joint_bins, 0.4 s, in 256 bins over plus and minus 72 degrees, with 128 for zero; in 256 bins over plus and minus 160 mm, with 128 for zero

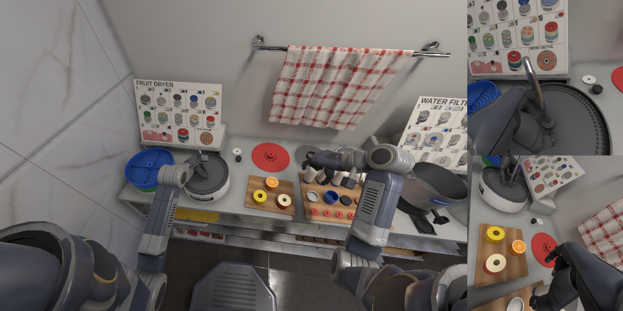R joints 42 28 -21 105 44 -103 -45, 465 -264 993, 6 -3 -100, 72 70 2, 46, tips 15 5 125, 15 88 125, 6 43 74, -10 40 66, -22 40 59. L joints 50 6 -53 107 4 -67 39, 502 174 904, 19 -37 -91, -89 -45 0, 27, tips 16 -18 124, 15 -76 125, 7 -43 73, -10 -40 64, -21 -39 56. Torso joints 643. Base. Head 5 50. Camera 110 6 1500, 64 6 -77, 9 -100 0

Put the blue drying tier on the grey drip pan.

128 128 128 128 128 128 128 122 128 128 128 128 128 128 128 128 128 128 128 128 128 128 128 133 134 125 136 134 117 128 73 128 128 128 128 128 128 128 128 128 128 128 128 128 129 129 128 128 128 128 128 128
